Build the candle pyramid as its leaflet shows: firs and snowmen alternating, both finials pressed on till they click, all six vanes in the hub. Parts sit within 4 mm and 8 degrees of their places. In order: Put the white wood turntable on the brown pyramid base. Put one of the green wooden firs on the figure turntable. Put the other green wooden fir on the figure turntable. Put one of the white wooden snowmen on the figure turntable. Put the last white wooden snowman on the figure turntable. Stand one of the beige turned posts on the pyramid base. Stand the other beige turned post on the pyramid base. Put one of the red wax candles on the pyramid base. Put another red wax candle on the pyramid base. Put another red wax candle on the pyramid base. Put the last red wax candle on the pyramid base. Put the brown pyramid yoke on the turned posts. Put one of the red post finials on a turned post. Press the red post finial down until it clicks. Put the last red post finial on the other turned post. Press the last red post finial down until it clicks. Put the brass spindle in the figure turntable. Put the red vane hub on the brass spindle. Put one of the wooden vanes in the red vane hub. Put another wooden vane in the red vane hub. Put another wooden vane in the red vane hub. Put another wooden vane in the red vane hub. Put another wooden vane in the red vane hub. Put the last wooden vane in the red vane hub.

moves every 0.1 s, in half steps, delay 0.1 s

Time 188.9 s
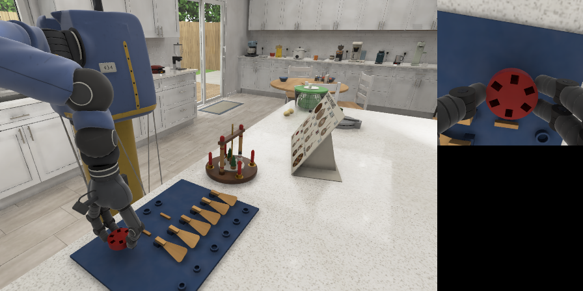C525 R441616370501600501411501546052t500463676i515537678m485537678e339488374

R560456590
R560456590
R560456590501500502500
R559456588e569476515
R560456590e569474518
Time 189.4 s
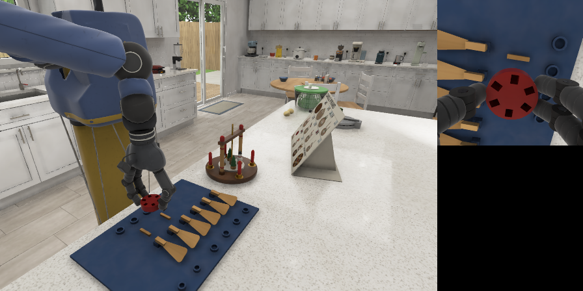C525 R456605393500600501411500546052t500463676i515537678m485537678e355482377

R560456590e567476519
R560456590e568480521
R560456590e573480525
R560456590e571474529
R560456590e576448543
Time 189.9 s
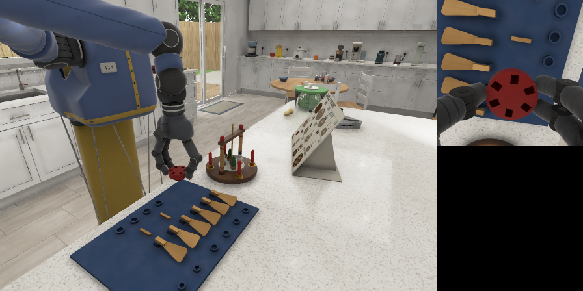C525 R472594416500600500411500546052t500463676i515537678m485537678e374474384

R560454590e573444546
R560454590e571462543
R560456590e569480540
R560458587e567480541
R559456588
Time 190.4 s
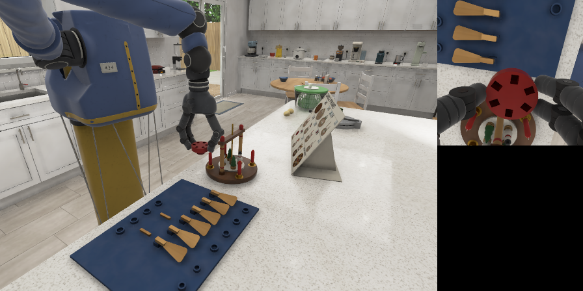C525 R488583438500600500411500546052t500463676i515537678m485537678e393463396

R558456591e569478550
R561456592e568454567
R560456590501500502500e567450573
R560454590e563466566
R559460588e560484558
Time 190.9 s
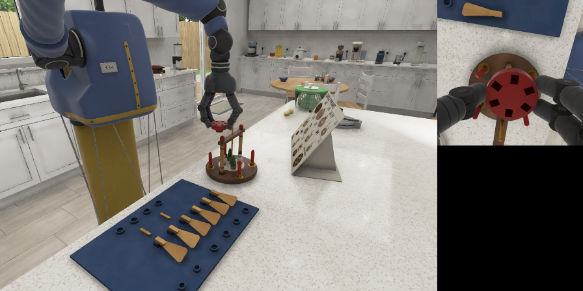C525 R503572461499600501411499546052t500463676i515537678m485537678e411453413

R553474580
R543490570
R528510544
R512520521
R501514504
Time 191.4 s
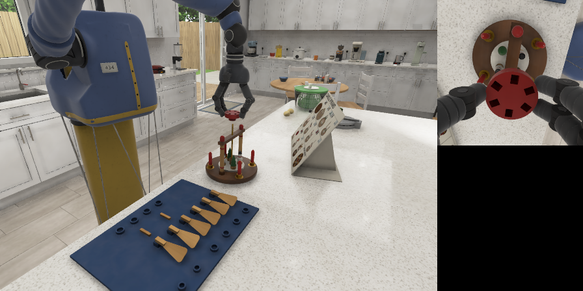C525 R513571475499600501411498546052t500463676i515537678m485537678e421452423

hold
hold
R501498504
hold
hold
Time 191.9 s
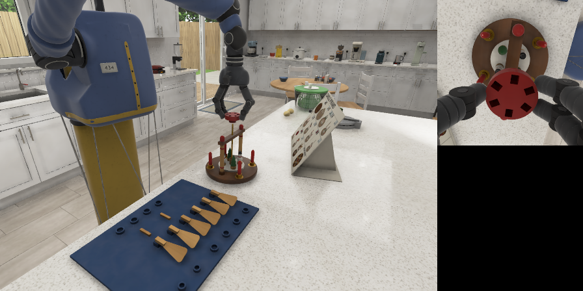C525 R513572475499600501411499546052t500463676i515537678m485537678e422454422

hold
R498500504
hold
hold
hold
R501502502
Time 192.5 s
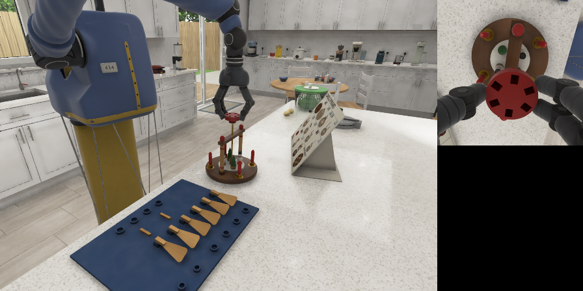C525 R513573475499600501411499546052t500463676i515537678m485537678e422454422

R501506502
R501508502
R501506504499500498500
R501504504
R499504503
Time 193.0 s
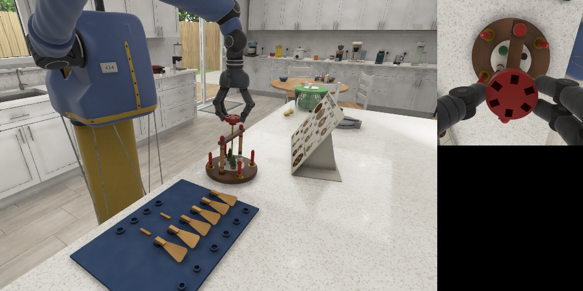C525 R513575475500600501411499546052t500463676i515537678m485537678e422455422

hold
hold
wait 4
R499496506
hold
hold
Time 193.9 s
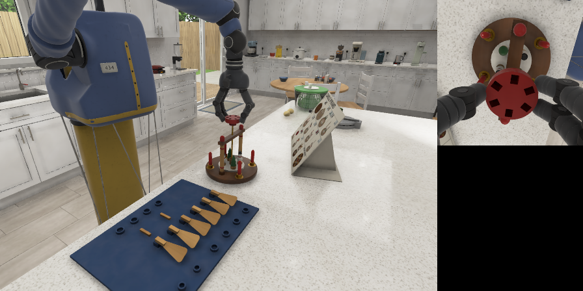C525 R513575475500600501411500546052t500463676i515537678m485537678e422455422

R499498503
hold
R499502503
R499506503
R499510503t500504499i500497499m500497499
R499510503t500499500i500499500m500499500
R501508504t500498500i500502500m500502500
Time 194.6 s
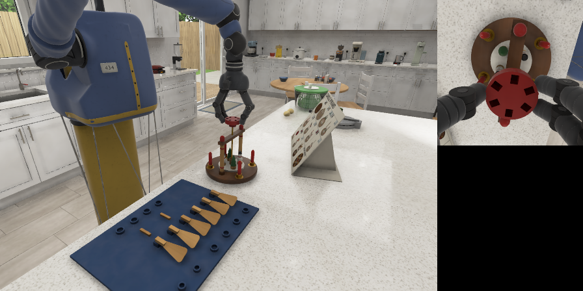C525 R513577475500600501411500546053t500462676i515537678m485537678e423457421

Rt500497500i500503500m500503500
Rt500497500i500505500m500504500
Rt500497500m500504500
Rt500497500
hold
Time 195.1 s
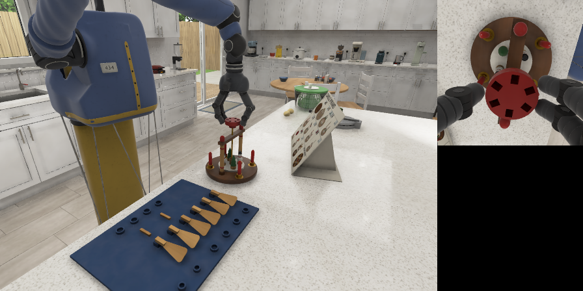C525 R513578475500600501411500546062t500458676i515542678m485542678e423457421

hold
R499486503
R499474503
R499462503e491480504
R497456499500504500500e488476504
R494450487500514500500
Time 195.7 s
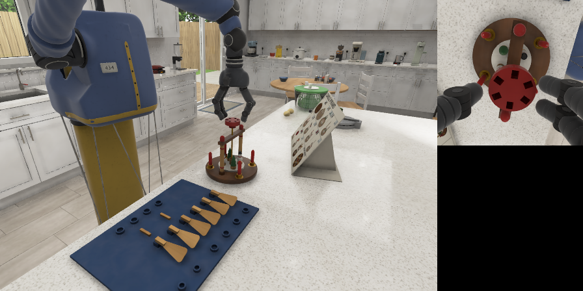C525 R513571474500600501412500547063t500457676i515542678m485542678e421453422

R492450474501526502500t500504500i500496500m500496500
R491466465499534503500t500512500i500488500m500488500e478478496
R490486461499536503500e482474503
R488498462499536503500t500512500i500488500m500488500e484488494
R488504462499538503500
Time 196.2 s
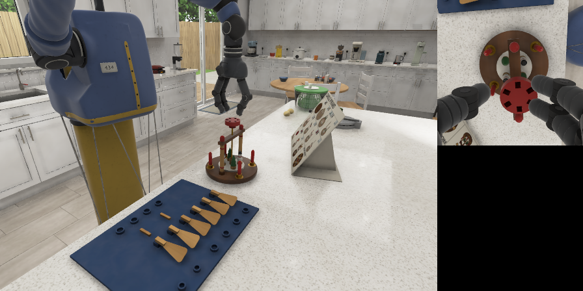C525 R510564465499600501429498570040t500468676i515531678m485531678e415447420

R487510460498538501500t500503500i500498500m500498500
R489512459498538501500t500502500i500498500m500498500
R487514460499538503500t500504500i500496500m500495500
R488514462499538503500m500495500e491520480
R488518462499538503500t500501500i500499500m500499500e489506488
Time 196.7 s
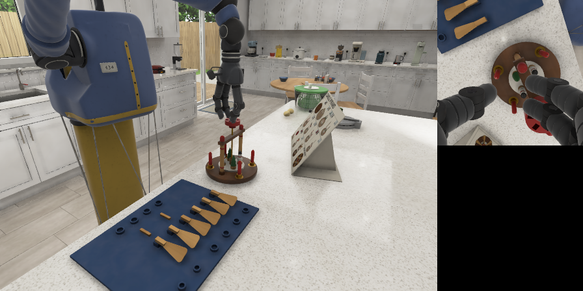C525 R507568454497600501457498590028t500475676i515525678m485524678e411452414

R490518461499538503500t500504499i500497499m500498499e488496494
R490520461498538501500t500501500i500498500m500499500e488508486
R487524460498538501500t500502500m500498500e488524476
R486530459501538502500t500504499i500497500m500496500e488534469
R488532457501538502500t500499500i500500501m500499500
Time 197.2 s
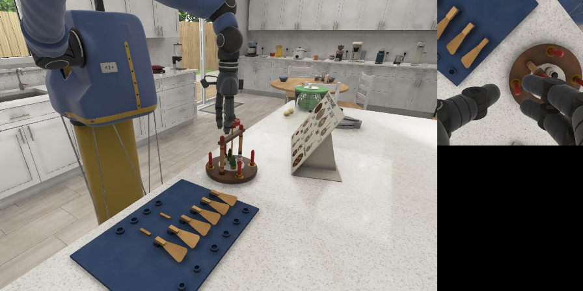C525 R504575443496600503490497599022t500478676i515522678m485522678e407455409

R489538459501538502500
R488544462501536502500t500497501i500501500
R488554462501536502500
R488562462500538500500
R489574464500536500500e495560472
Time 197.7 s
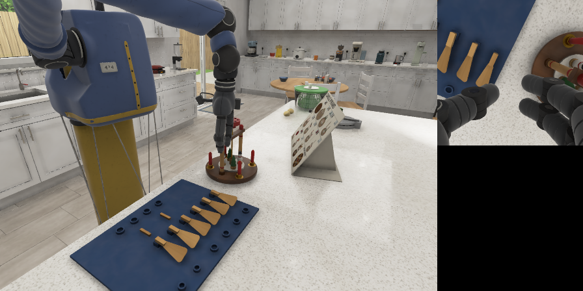C525 R501588432496600505524496597024t500476677i515522678m485522678e404467400

R491584465500532500500e500562476
R492588474500524500500
R493588483500518500500
R495586489500512500500e509578482
R497576495500506500500e510572486
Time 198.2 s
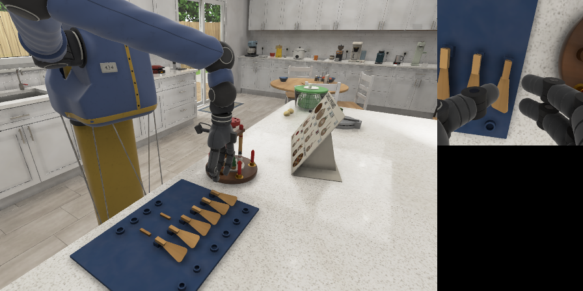C525 R499611425496600507544496590024t500476677i515522678m485522678e404483395

R497558499
R499534503499502498500
R499514503
hold
hold
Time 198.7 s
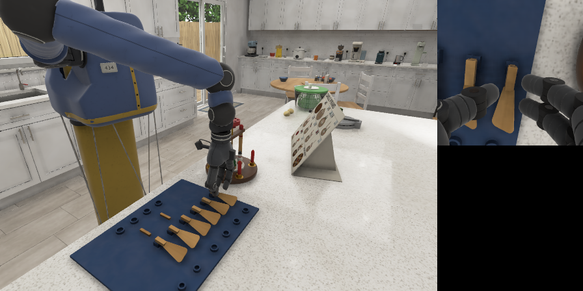C525 R499620424496600507545496589024t500476677i515522678m485522678e405490393

hold
R502504503
R502512503t500503500i500497500m500498500
R502516503498498501500t500503499i500499500m500499500
R499514503t500503500i500498500m500498500
R501508504t500502500
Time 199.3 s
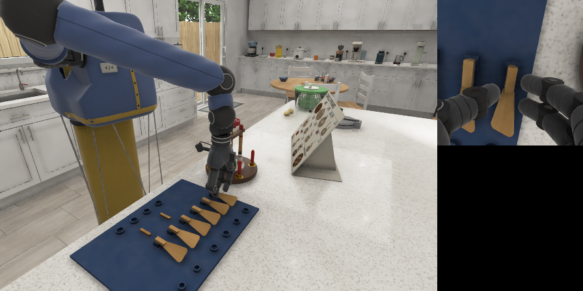C525 R500623424496600506544496590021t500478676i515521678m485521678e406492394

Ri500499500
Rt500502500i500498500m500498500
Rt500499500i500499500m500499500
Rt500503500i500497500m500497500
R499500503t500504500i500496500m500496500
R498502501
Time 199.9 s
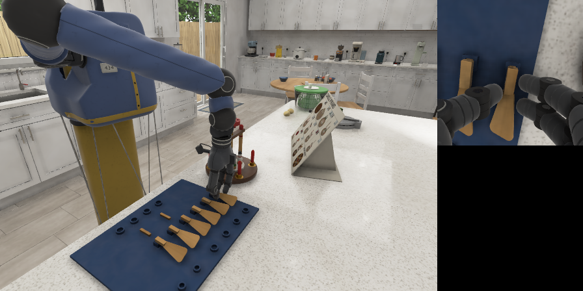C525 R500624425496600506544496590014t500482676i515518678m485517678e407493394

R498502501t500504500i500496500m500496500
R499500503t500501500i500499500m500499500
Rt500503499i500497499m500497499
Rt500504498
Rt500506498i500496499m500496499
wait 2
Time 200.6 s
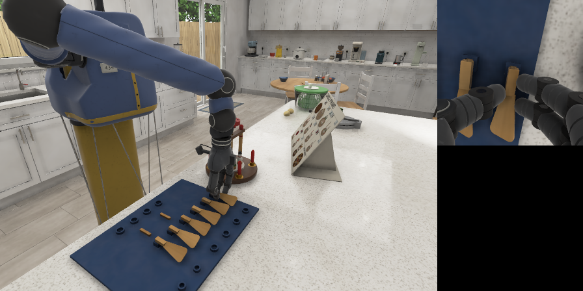C525 R499625424496600506544496590010t500484676i515516678m485516678e407493394

R499498503499500498500
R498496504498500497500
R498492504497500495500
R498486504497500495500
R498482504
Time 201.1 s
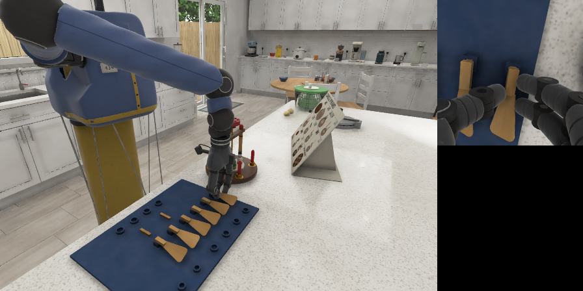C525 R499624424499600505544497590010t500484677i515516678m485516678e404492393

R498478504
R499478503
R499484503
hold
hold
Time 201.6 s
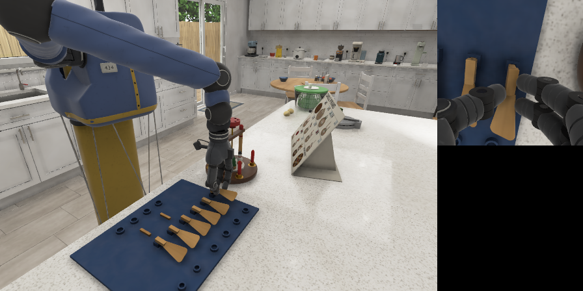C525 R499620425499600504544497590010t500484677i515516678m485516678e403490392

hold
R501484504e501494502
R501468504500502500500e497482502
R500440507500504500500e492468503
R501418512500508500500e488460504
R502398520501518497500e482454503
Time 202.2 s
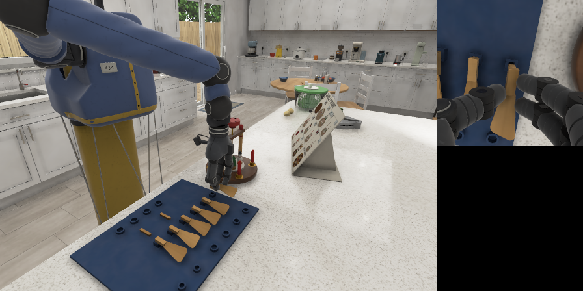C525 R499612425500600504546496589010t500484677i515516678m485516678e401484393

R504394527501528497500e485454506
R506402533502534499500e490460507
R505416538502536499500e497456514
R506432540502538499500t500504498i500495498m500495498e498448518
R506442540502540499500e500458517
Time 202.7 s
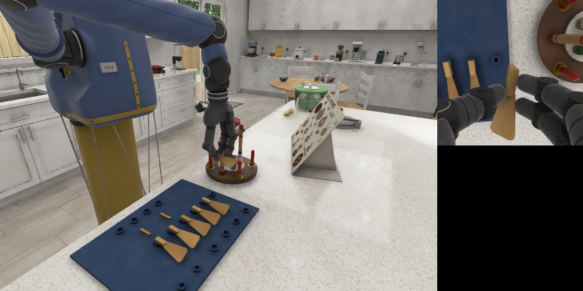C525 R500588432503600504568495573010t500484677i515516678m485516678e398470396

R505450538501540497500
R505458538501540497500
R505462538501540497500
R506468540501538497500e509476516
R505470543501538497500e510458525
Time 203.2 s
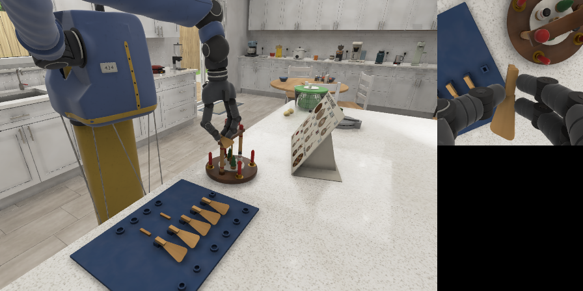C525 R502577441507600503590492544010t500483676i515516678m485516678e398464398

R505472543499538498500e512468521
R504474541499540498500e514490513
R505480538501540497500e514500510
R507480539501540497500e517488517
R506480540499538498500e519464531
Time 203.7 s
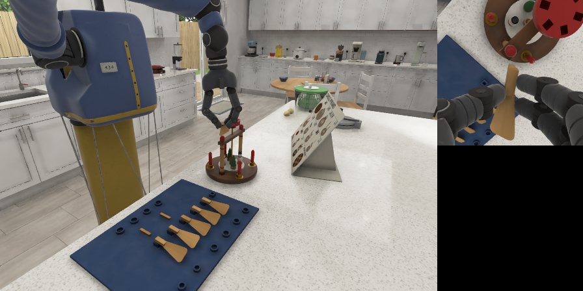C525 R503571451510600499599491509010t500483676i515516678m485516678e402458404

R505480543499538498500e520464532
R505484543498540497500e523484526
R506486540498540497500e524498520
R505488535499538498500
R505492535499536498500
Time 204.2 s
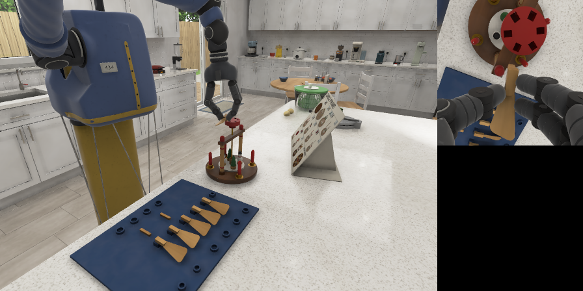C525 R505567461510599494596488474010t500483676i515516678m485516678e408452411

R504496531497532499500
R503506525497520499500
R501512516498510501500
R500510507500504500500
hold
